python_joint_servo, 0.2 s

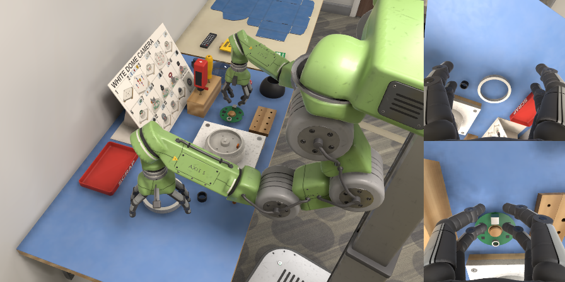R joints 13 5 44 43 143 113 -66, 542 -307 51, 0 0 -100, -96 -27 0, 26, tips 18 -21 147, 18 21 146, -18 21 146, -18 -21 146. L joints 20 -36 78 70 59 -146 -101, 397 312 169, 0 -1 -100, 77 64 0, 126, tips 18 73 146, 18 -73 147, -18 -73 147, -18 73 146. Torso joints 840. Base. Camera -39 723 1042, 38 -57 -72, -82 -57 2
right.servo_j([0.234, 0.092, 0.773, 0.744, 2.501, 1.965, -1.146])
right.gripper.move(0.026)
right.move_thumb(0.018, -0.021, 0.147)
right.move_index(0.018, 0.021, 0.146)
right.move_middle(-0.018, 0.021, 0.146)
right.move_ring(-0.018, -0.021, 0.146)
left.servo_j([0.354, -0.636, 1.368, 1.223, 1.036, -2.555, -1.767])
left.gripper.move(0.126)
left.move_thumb(0.018, 0.073, 0.146)
left.move_index(0.018, -0.073, 0.147)
left.move_middle(-0.018, -0.073, 0.147)
left.move_ring(-0.018, 0.073, 0.146)
torso.move(0.840)
base.move(0.000, 0.000, 0.000)

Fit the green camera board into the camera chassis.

right.servo_j([0.237, 0.116, 0.720, 0.730, 2.531, 1.904, -1.117])
right.gripper.move(0.027)
right.move_thumb(0.018, -0.022, 0.146)
left.move_index(0.018, -0.072, 0.147)
left.move_ring(-0.018, 0.073, 0.147)
